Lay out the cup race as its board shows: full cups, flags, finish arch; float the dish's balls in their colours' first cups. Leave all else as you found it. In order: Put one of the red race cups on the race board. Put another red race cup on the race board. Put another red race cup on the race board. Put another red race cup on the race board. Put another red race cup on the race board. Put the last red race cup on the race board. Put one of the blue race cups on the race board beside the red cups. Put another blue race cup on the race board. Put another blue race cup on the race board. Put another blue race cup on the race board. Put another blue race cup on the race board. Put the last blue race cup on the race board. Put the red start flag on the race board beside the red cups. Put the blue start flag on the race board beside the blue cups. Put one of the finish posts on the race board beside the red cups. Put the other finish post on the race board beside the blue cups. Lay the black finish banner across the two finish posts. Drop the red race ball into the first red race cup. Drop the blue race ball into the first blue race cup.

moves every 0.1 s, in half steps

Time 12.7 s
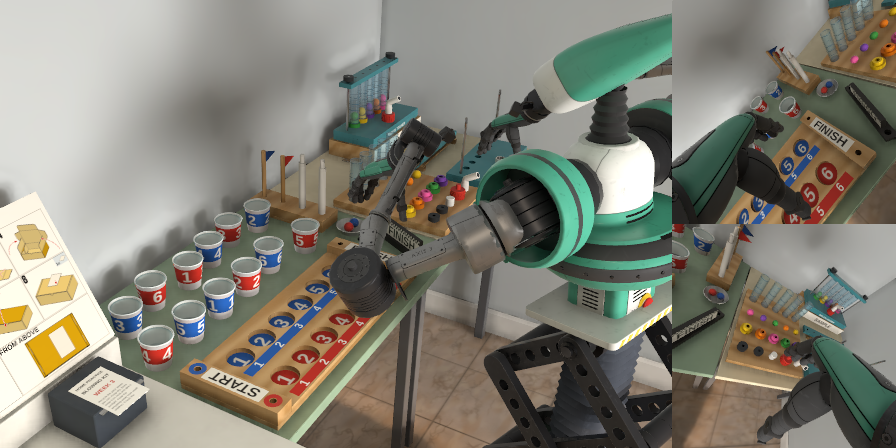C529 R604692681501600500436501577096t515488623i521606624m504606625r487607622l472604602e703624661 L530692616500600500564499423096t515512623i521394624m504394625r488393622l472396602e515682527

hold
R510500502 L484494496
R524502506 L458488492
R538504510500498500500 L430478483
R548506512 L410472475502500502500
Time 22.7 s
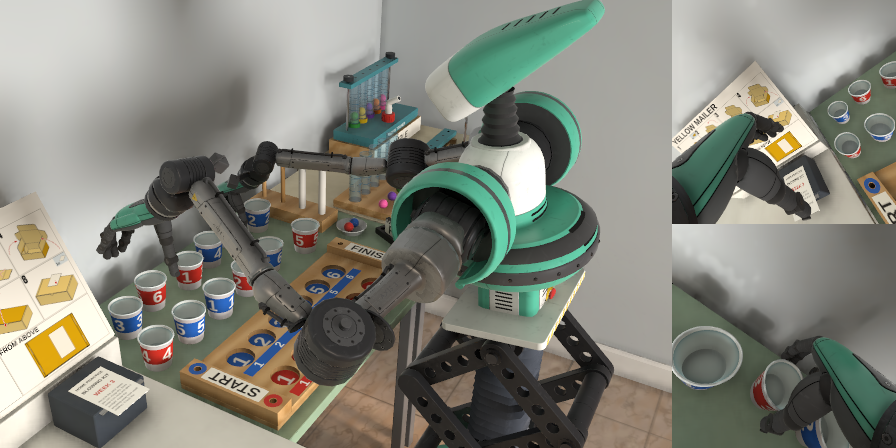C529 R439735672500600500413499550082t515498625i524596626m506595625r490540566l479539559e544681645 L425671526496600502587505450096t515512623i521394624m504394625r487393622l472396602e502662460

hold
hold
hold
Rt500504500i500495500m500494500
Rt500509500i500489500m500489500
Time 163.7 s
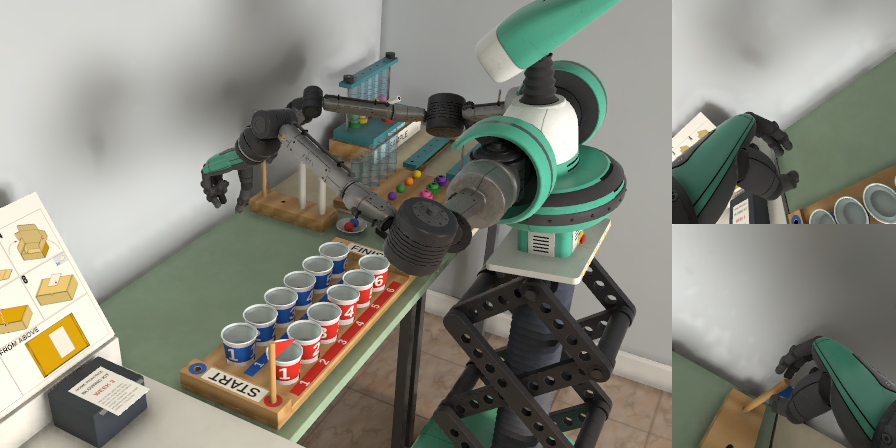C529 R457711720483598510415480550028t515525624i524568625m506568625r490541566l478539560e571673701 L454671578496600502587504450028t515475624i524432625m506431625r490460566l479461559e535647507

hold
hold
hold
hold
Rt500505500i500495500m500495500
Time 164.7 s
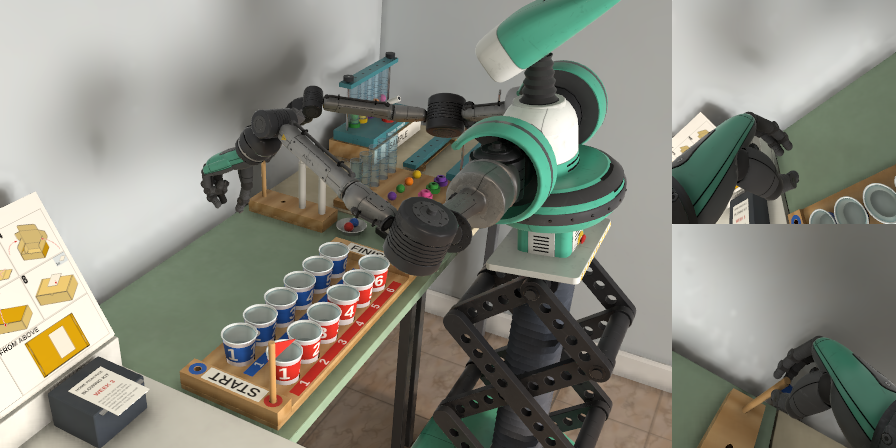C529 R457711721483598510415480550012t515533624i524560626m506560625r490541566l478539560e571673701 L454671578496600502587504450028t515475624i524432625m506431625r490460566l479461559e535647507

Rt500504500i500495500m500495500
Rt500504500i500495500m500495500
Rt500505500i500494500m500495500
Rt499500500m500500499
Rt500505498i499498499m500498498r500500499l501500499
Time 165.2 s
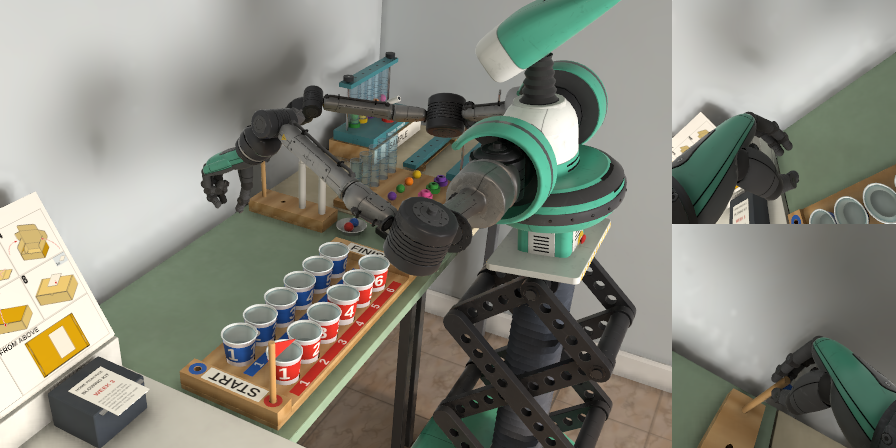C529 R457711721483598510415480550006t515534625i524554626m506556626r490541566l478539560e571673701 L454671578496600502587504450028t515475624i524432625m506431625r490460566l479461559e535647507

Rt500506498m500497498r500500497l501500498
R500488500t501508498i499498499m500495499l500500497
R500468500t501506499r500500497e498482508
R502448500l500500498
R502438498
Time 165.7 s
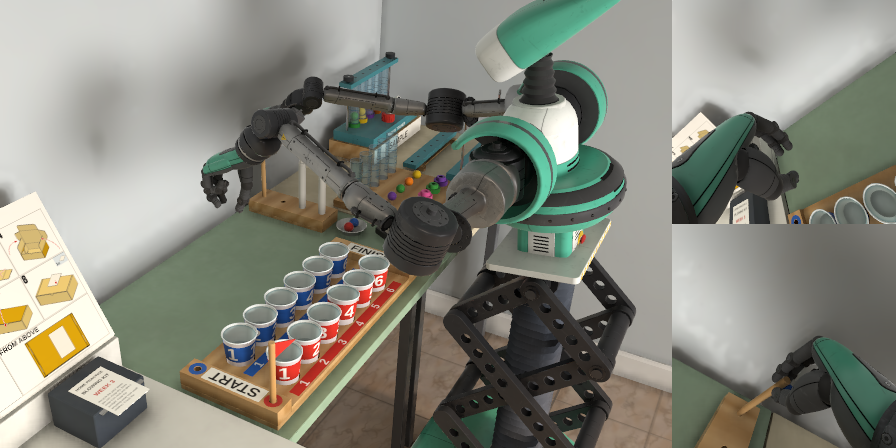C529 R457703721483598510416480550004t515535625i524554626m507555626r490540562l479539556e571670702 L454671578496600502587504450028t515475624i524432625m506431625r490460566l479461559e535647507

R506432482r500501499
R514426458
R525434434
R531450414
R533468398
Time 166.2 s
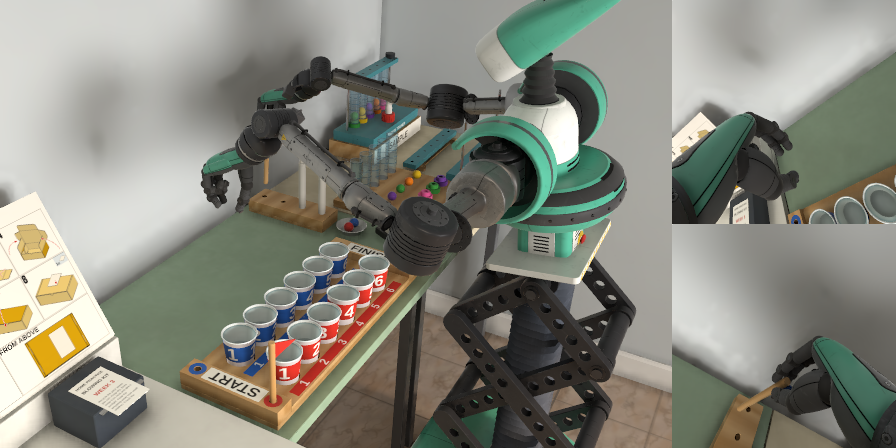C529 R462688705483598510416480550004t516535625i524554626m507555626r490541561l479539556e572668704 L454671578496600502587504450028t515475624i524432625m506431625r490460566l479461559e535647507

R535484392e498512492
R535494390498500498500e496512488
R535498390e492512482
R535500390
R535500392
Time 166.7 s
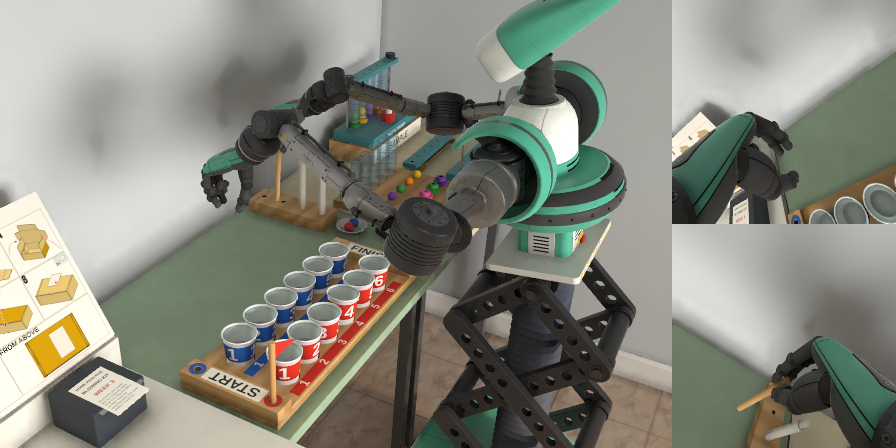C529 R471686676483598509416481550004t516535625i524554626m507555626r490541561l479539556e571672701 L454671578496600502587504450028t515475624i524432625m506431625r490460566l479461559e535647507

R535500390
R535498390
R533500402
R527500420e484486474
R517500446e488476490
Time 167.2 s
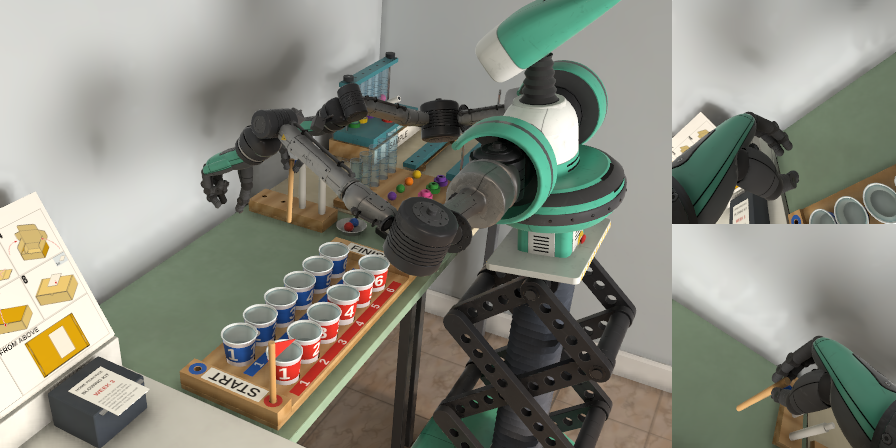C529 R479686652483598510416480550004t516535625i524554626m507555626r490541561l479539556e567673691 L454671578496600502587504450028t515475624i524432625m506431625r490460566l479461559e535647507

R508498476e494482498
hold
hold
hold
B500501500
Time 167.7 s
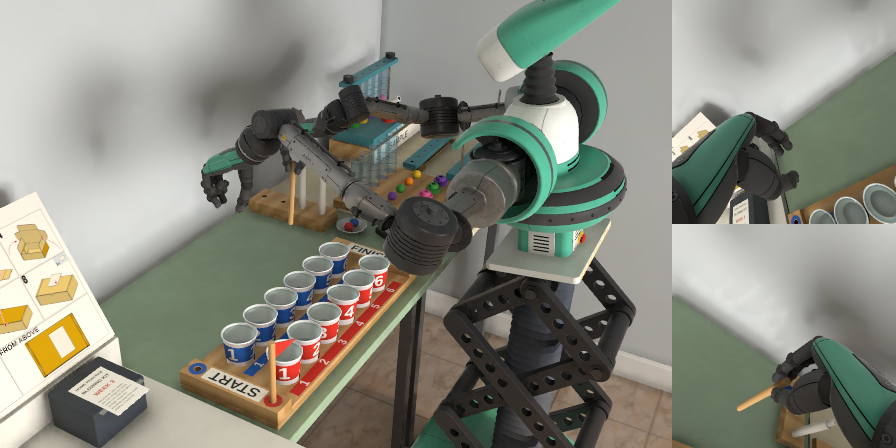C529 R480686650483598509415481550004t516535625i524554626m507555626r490541561l479539556e566671691 L454671578496600502587504450028t515475624i524432625m506431625r490460566l479461559e535647507

B499504500
B498509500
B497515500
B497520500
B496525500
